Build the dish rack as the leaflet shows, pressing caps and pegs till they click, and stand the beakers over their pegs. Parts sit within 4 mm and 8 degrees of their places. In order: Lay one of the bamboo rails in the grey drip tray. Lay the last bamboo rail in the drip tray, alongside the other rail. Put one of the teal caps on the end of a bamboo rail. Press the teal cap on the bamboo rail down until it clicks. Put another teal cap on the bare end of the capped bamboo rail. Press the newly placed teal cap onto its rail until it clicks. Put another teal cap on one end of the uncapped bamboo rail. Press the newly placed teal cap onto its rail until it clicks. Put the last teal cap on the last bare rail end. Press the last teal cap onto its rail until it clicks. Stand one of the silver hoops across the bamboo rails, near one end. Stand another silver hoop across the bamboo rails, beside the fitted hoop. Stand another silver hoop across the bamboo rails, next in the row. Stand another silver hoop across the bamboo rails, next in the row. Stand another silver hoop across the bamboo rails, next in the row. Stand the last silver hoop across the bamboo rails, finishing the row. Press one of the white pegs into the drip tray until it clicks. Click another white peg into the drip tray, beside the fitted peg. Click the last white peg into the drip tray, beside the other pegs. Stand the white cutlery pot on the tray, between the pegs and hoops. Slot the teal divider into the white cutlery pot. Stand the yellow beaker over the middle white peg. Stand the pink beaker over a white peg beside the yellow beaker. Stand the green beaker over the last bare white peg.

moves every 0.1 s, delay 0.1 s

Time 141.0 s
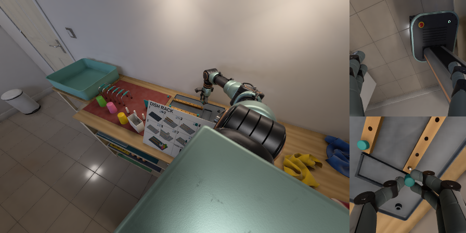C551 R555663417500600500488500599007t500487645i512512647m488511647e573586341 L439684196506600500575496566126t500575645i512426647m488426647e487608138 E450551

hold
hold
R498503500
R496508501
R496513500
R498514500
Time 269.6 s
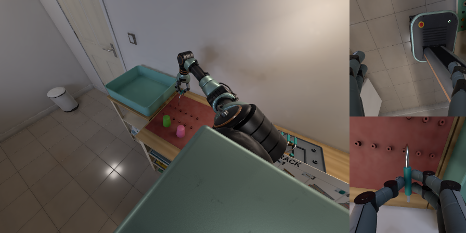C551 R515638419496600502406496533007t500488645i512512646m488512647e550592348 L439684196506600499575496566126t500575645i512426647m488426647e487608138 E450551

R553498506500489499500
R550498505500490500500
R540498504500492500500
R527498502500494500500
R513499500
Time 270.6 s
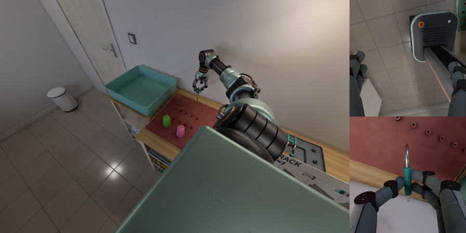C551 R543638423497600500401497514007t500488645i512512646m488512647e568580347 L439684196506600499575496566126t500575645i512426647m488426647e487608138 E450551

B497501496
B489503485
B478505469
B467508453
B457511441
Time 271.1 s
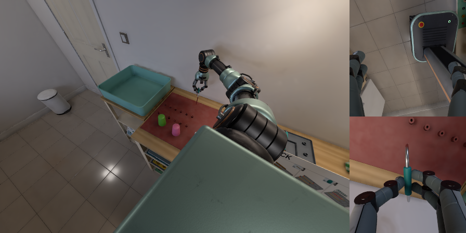C551 R543638422497600500401497514007t500488645i512512646m488512647e567580347 L441684195507600499575496566126t500575645i512426647m488426647e490608137 E450551

B452514434
B450514430
B453514432
B458512438
B465510449
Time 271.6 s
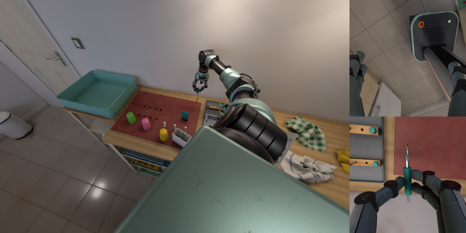C551 R542638423496600500401496514007t500488645i512512646m488512647e562580351 L439684196506600500575496566126t500575645i512426647m488426647e486608140 E450551

B474507462
B486504479
hold
hold
hold
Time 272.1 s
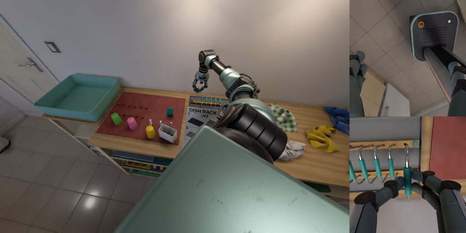C551 R542638423496600501401496514007t500488645i512512646m488512647e567580348 L439684197506600500575496566126t500575645i512426647m488426647e486608140 E450551

hold
hold
hold
R504500496
R506505497
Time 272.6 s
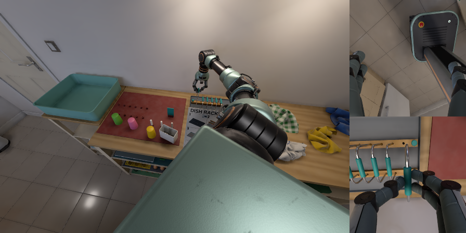C551 R543638423497600500401497514007t500488645i512512646m488512647e568580347 L439684196506600499575496566126t500575645i512426647m488426647e487608139 E450551

R505515498i500491496m500492497
R503523498500499500500
R501524498
R500519498
R500509499
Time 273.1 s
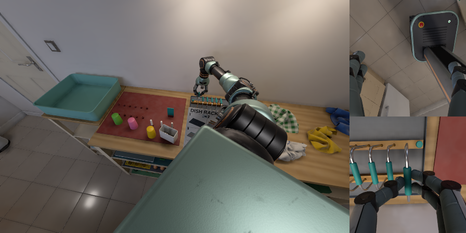C551 R545648422497600500401497513007t500488645i512512646m488512647e568583345 L439684196506600499575496566126t500575645i512426647m488426647e487608138 E450551

hold
R500499499
hold
hold
R500500500500501498500
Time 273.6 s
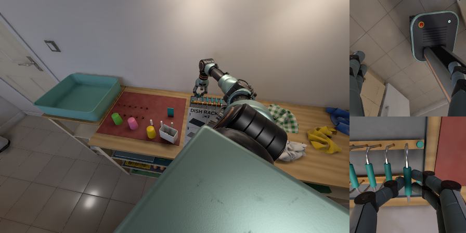C551 R545650422497600500401497513007t500488645i512512646m488512647e567585345 L439684196506600499575496566126t500575645i512426647m488426647e487608138 E450551

R499501501500501497500
R498500501500501498500
hold
hold
R500499498
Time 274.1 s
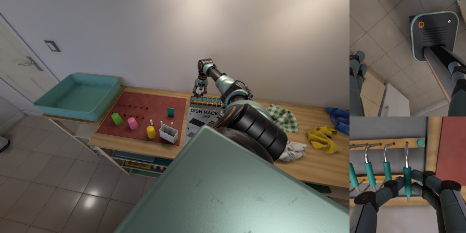C551 R545651423500600500401500514007t500488645i512512646m488512647e564586346 L439684196506600499575496566126t500575645i512426647m488426647e487608138 E450551

hold
R500502498
R500504498
R500505498
R500505499
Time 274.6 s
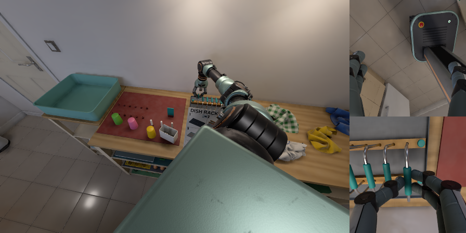C551 R545652423500600500401500514007t500488645i512512646m488512647e564586346 L439684196506600499575496566126t500575645i512426647m488426647e487608138 E450551

R500505499
R499504498
hold
hold
hold
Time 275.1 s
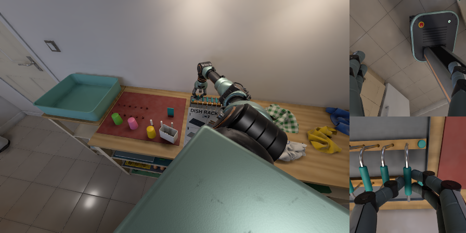C551 R544655423500600500401500514007t500488645i512512646m488512647e563588345 L439684196506600499575496566126t500575645i512426647m488426647e487608138 E450551

hold
R502502499
R503505499
R501507499
R500506498
R500503498
hold
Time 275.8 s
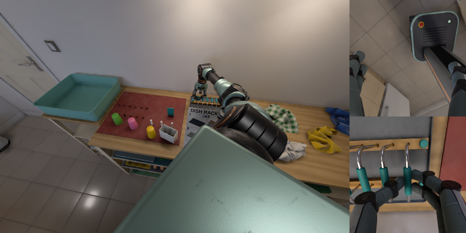C551 R545658423499600500401499514007t500488645i512512646m488512647e562589345 L439684196506600499575496566126t500575645i512426647m488426647e487608138 E450551

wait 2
Rt500505498i500496499m500496499
R499500499t500499500i500500501m500499500
Rt500498500i500502500m500502500
Rt500497500i500503500m500503500
Rt500497500i500503500m500504500
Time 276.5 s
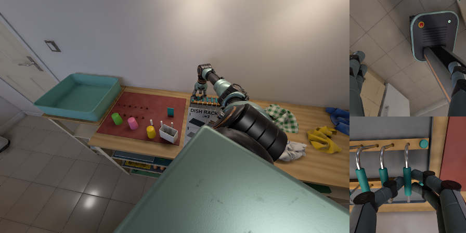C551 R545658423500600500401500514009t500486646i512513647m488512647e561589346 L439684196506600499575496566126t500575645i512426647m488426647e487608139 E450551

Ri500503500m500503500
Ri500501500
hold
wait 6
R499498498
Ri500501500
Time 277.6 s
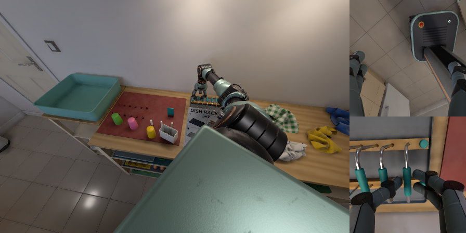C551 R545658423500600500401500514016t500483646i512516646m488516647e561589345 L439684196506600499575496566126t500575645i512426647m488426647e487608138 E450551

hold
R500499499
hold
hold
R500496499
R500492499
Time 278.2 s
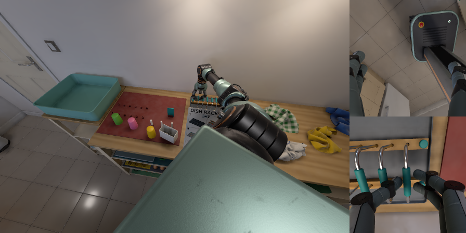C551 R545658423500600500401500514016t500483646i512517647m488516647e561589345 L439684196506600499575496566126t500575645i512426647m488426647e487608138 E450551

R500486498
R498482498
R490480502500499500500
R481482506500498500500
R466489511500496500500
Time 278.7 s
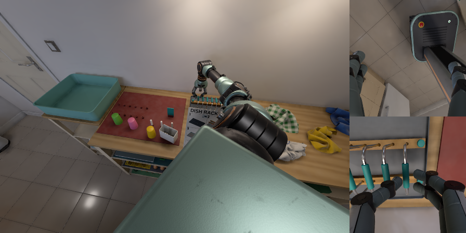C551 R543652423500600500401500514016t500483646i512517647m488516647e562587346 L439684196506600499575496566126t500575645i512426647m488426647e487608139 E450551

R455495514500495500500
R446498514500494500500
R445499511501493499500
R444498506501493499500
R447498502501493499500
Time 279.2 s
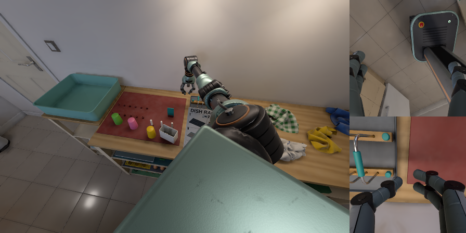C551 R520649430499600500400499504016t500483646i512517647m488516647e537587352 L440684196506600499575496566126t500575645i512426647m488426647e487608138 E450551

R447498496501493500500
R446498491501492500500
R449499484500492500500
R450499478500492500500
R454499470500492500500
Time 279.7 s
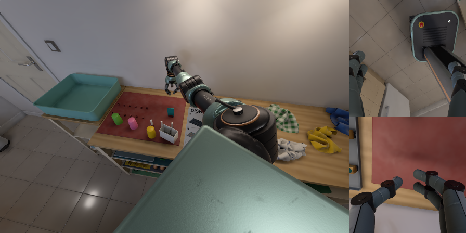C551 R492649428500600500400500490016t500483646i512517647m488516647e517583352 L440684196506600499575496566126t500575645i512426647m488426647e488608138 E450551

R460499464500492500500
R465499458500492500500
R468499454500492500500
R473500451500493500500
R477500450499493500500
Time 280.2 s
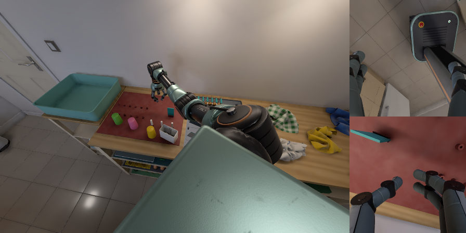C551 R470649408501600501403501475016t500483646i512517647m488516647e514599342 L440684196506600499575496566126t500575645i512426647m488426647e488608138 E450551

R480501448499493501500
R484502449499494501500
R488508454499495500500
R492514463500496500500
R496518478500498500500
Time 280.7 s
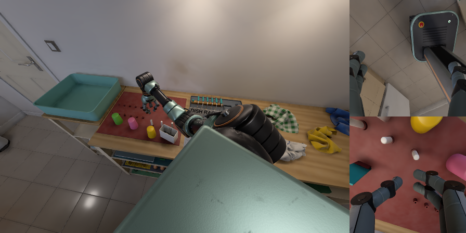C551 R460651383500600501407500464016t500483646i512517647m488516647e515614328 L440684196506600499575496566126t500575645i512426647m488426647e488608139 E450551

R499518491
R500511499
R501505500
hold
hold
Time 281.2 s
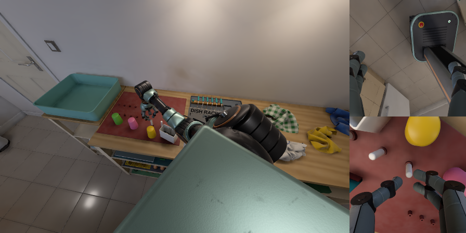C551 R459658377500600501407500463016t500483646i512517647m488516647e515618323 L440684196506600499575496566126t500575645i512426647m488426647e488608139 E450551

R501498499
hold
hold
R501499500
R501499500
hold
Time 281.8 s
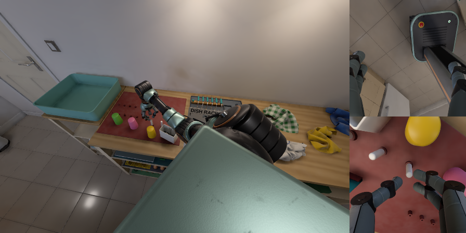C551 R459658377500600501407500463016t500483646i512517647m488516647e515618323 L440684196506600499575496566126t500575645i512426647m488426647e488608139 E450551

hold
R501507500t500495500i500504500m500505500
R500515501
R500519501499500500500i500504500
R500518500
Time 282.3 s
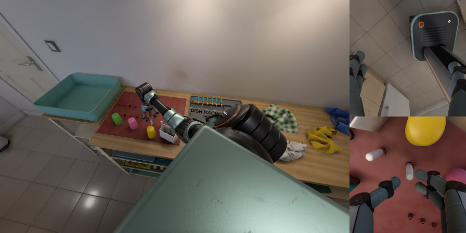C551 R459663378500600500407500463023t500479646i512520647m488520647e515618323 L440684196506600499575496566126t500575645i512426647m488426647e487608139 E450551

R501514499
R501510499
R501505499
R501501499
hold
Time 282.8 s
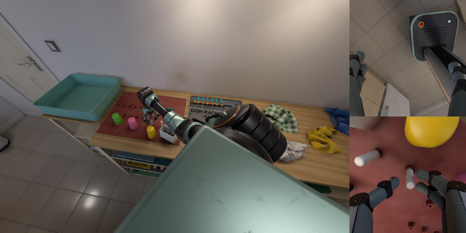C551 R459669378500600500407500463026t500478646i512521647m488521647e515618322 L440684196506600499575496566126t500575645i512426647m488426647e488608139 E450551

hold
Rt500506500i500495500m500494500
hold
Rt500506500i500495500
Rt500506500i500495500m500494500
Rt500506500i500495500m500494500
Rt500506500i500495500m500494500
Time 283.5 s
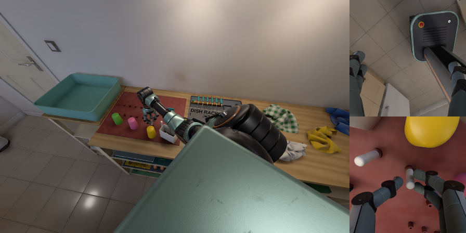C551 R459669378500600500407500463015t500484646i512516647m488516647e515618322 L440684196506600499575496566126t500575645i512426647m488426647e488608139 E450551

Rt500506500i500495500m500494500
Rt500503500i500495500m500496500
Rt500500499i500497500m500499499
Rt500505497i500497498m500495497
Rt500510495i500495497m500492496
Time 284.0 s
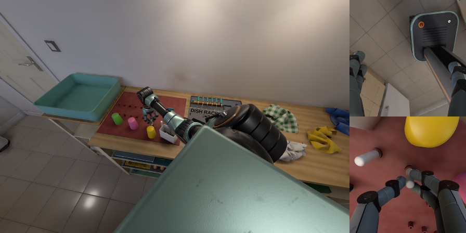C551 R459669378500600500407500463004t500489647i512511647m488510648e515618322 L440684196506600499575496566126t500575645i512426647m488426647e488608139 E450551

Rm500493497
Rm500494498
Rt500508497
Ri500494498
Rt500507497
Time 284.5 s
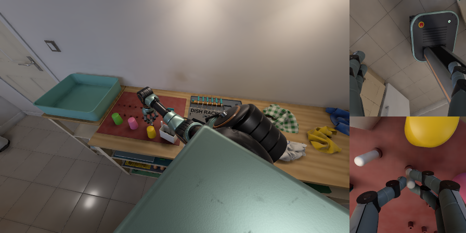C551 R459669378500600500407500463002t500491645i512511646m488509647e515618322 L440684196506600499575496566126t500575645i512426647m488426647e488608139 E450551

hold
R501495500
R501488500
R500481499
R501478499
R502472499501500500500
R504464498503500502500
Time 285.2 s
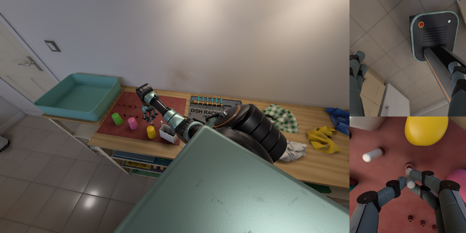C551 R459662378500600500407500463002t500491645i512511646m488509647e515618323 L440684196506600499575496566126t500575645i512426647m488426647e488608139 E450551

R507458496506501504500
R513456494509502507500
R517459493511503509500t500509496i500492497m500493497
R520466493511503509500t500510496m500492497
R525471493509504506500i500491497
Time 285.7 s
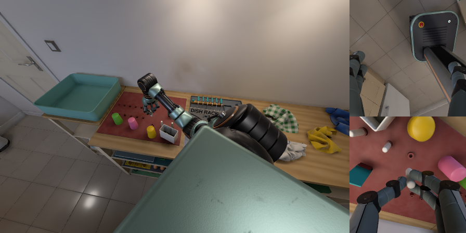C551 R464641376490599514406496465001t500491645i512511646m488509647e526619325 L440684196506600499575496566126t500575645i512426647m488426647e488608139 E450551

R534471495506506504500
R541476501501509501500t500510495i500492497m500492497
R545485509497511499500
R544493521494511497500
R538496532490511495500
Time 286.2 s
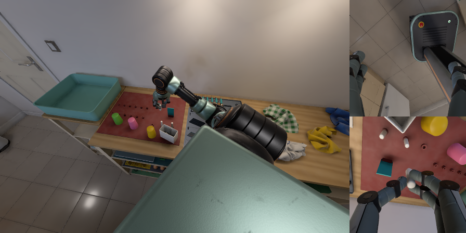C551 R481629376488596524403493477001t500492645i512511647m488508647e554608334 L440684196506600500575496566126t500575645i512426647m488426647e487608139 E450551

R528499538488510495500t500508496i500493497m500493497
R519501540488509495500t500507497i500495498m500494498
R512505533491507496500i500494498
R507509521494504498500t500509496i500493497m500493497
R504509510t500510496m500492497
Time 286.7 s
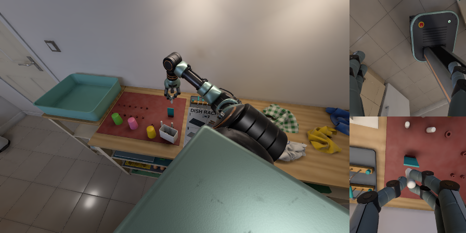C551 R496629394498600505400498495001t500491645i512511647m488509647e554597343 L440684196506600499575496566126t500575645i512426647m488426647e487608138 E450551

Rt500509496m500493497
Rt500507497i500495498m500494498
hold
hold
Ri500494498
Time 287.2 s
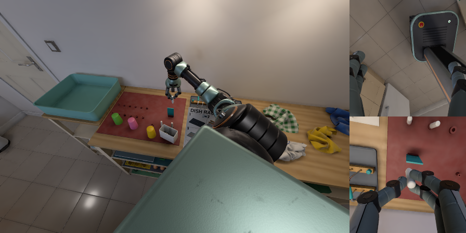C551 R497632397499600504400499496001t500492645i512511647m488509647e552598343 L439684196506600499575496566126t500575645i512426647m488426647e487608139 E450551

hold
R500499499
hold
R499499499
hold
R500499499
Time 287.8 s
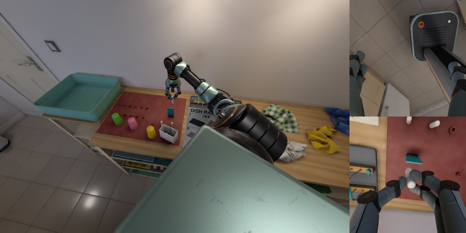C551 R496632397499600504400499496001t500492645i512511647m488509647e552598343 L439684196506600499575496566126t500575645i512426647m488426647e487608139 E450551

B500500499
B494496494
B483489485
B469481475
B459476467
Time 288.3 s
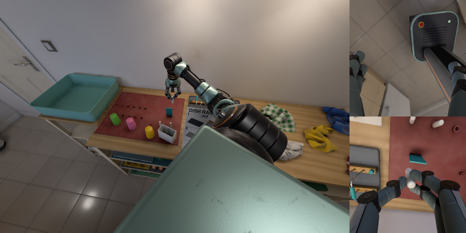C551 R498632397500600504400500496001t500492645i512511647m488509647e555598343 L441685196507600499575495566126t500575645i512426647m488426647e490608138 E450551

B451471460
B449470457
B448470456
B452473460
B460477467
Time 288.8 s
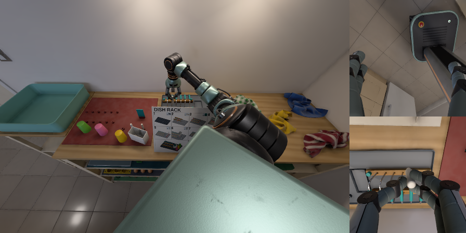C551 R496632397499600504400499496001t500492645i512511647m488509647e551598343 L439684196506600499575496566126t500575645i512426647m488426647e486608138 E450551

B470483475
B483490485
hold
hold
hold
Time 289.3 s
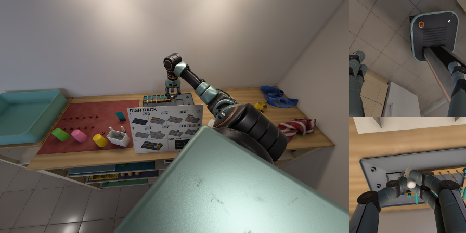C551 R495632397498600504400498496001t500492645i512511647m488509647e549598344 L438684196506600500575496566126t500575645i512426647m488426647e484608139 E450551

hold
hold
hold
hold
hold
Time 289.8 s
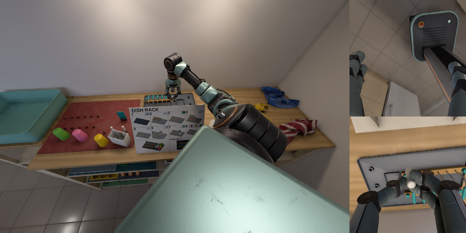C551 R497632397499600504400499496001t500492645i512511647m488509647e552598343 L440684196506600499575496566126t500575645i512426647m488426647e487608138 E450551

hold
R509499503
R521499507500499500500
R534498511499498500500
R543499515499498501500
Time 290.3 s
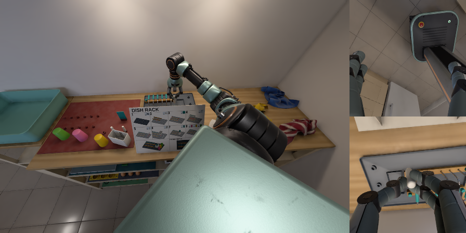C551 R501632399499600504400499496001t500492645i512511647m488509647e557595344 L440684196506600499575496566126t500575645i512426647m488426647e488608139 E450551

R548500518499497501500
R548503518498497501500
R545513516
R540524514499498500500
R530536511
